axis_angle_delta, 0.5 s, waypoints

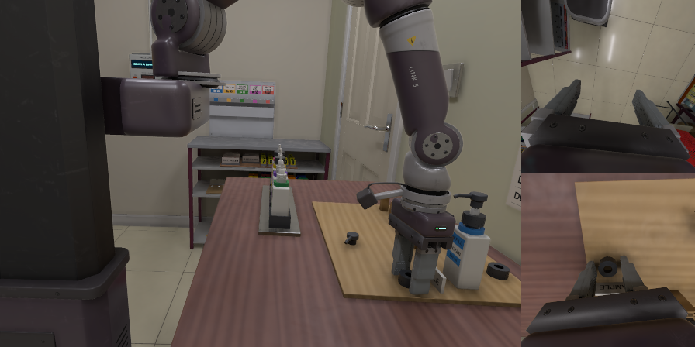R -85 -574 22, 0 0 -100, 99 11 0, 44. L 441 245 273, 0 0 -100, 0 100 0, 94. Base. Camera -554 -312 310, 97 -2 -25, -1 -100 4

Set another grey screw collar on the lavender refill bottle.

right position: 0.0 0.0 0.0; rotation: -0.82 0.57 0.06 0.2; gripper: 0.0
left position: 0.0 0.0 0.0
base: 0.0 0.0 0.0
